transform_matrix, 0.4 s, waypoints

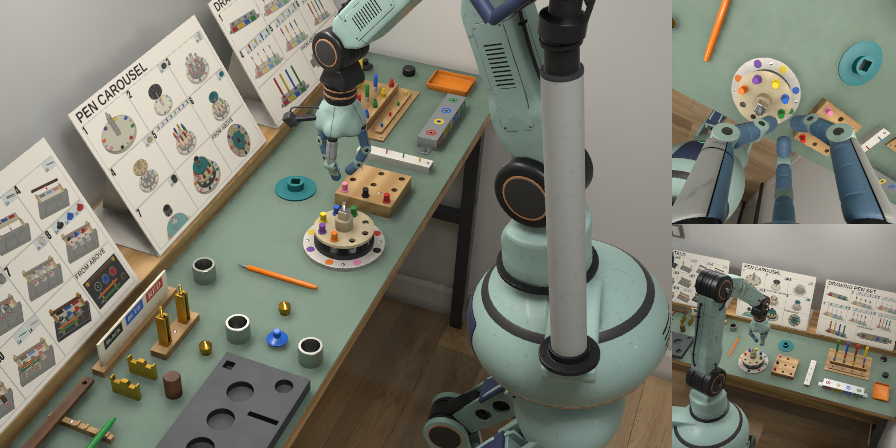R 335 -147 150, 1 1 -100, -9 -100 -1, 19, tips 0 -17 146, 15 8 146, -15 9 146. Base. Camera -34 1311 1187, 20 -77 -61, -97 -25 0
matrix: 0.996 -0.094 0.005 0.335 -0.094 -0.996 0.005 -0.147 0.005 -0.006 -1.000 0.150; gripper: 0.019; thumb: 0.000 -0.017 0.146; index: 0.015 0.008 0.146; middle: -0.015 0.009 0.146
base: 0.000 0.000 0.000

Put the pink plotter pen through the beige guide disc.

matrix: 0.981 0.192 0.002 0.347 0.192 -0.981 -0.006 -0.224 0.001 0.006 -1.000 0.134; middle: -0.015 0.008 0.146
